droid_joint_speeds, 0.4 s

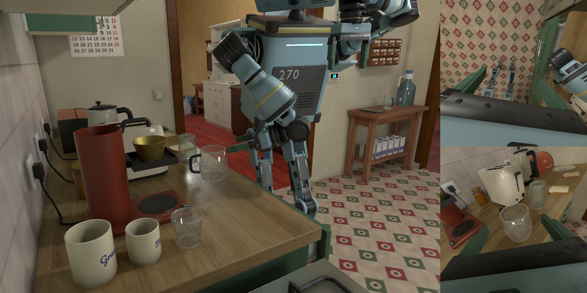R joints 107 28 -139 89 -82 115 3, 352 -394 939, -55 -78 -29, -82 57 -1, 110. L joints 126 4 -91 82 -69 94 -102, 430 -46 1178, 0 0 -100, 0 -100 0, 110. Torso joints 491. Camera 1194 -714 1215, -91 29 -30, 31 95 -3

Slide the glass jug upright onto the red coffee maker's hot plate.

[-0.03, 0.05, -0.01, 0.00, -0.02, -0.04, 0.01, 0.00, 0.00, 0.00, 0.00, 0.00, 0.00, 0.00, 0.00, 0.00, 0.000]
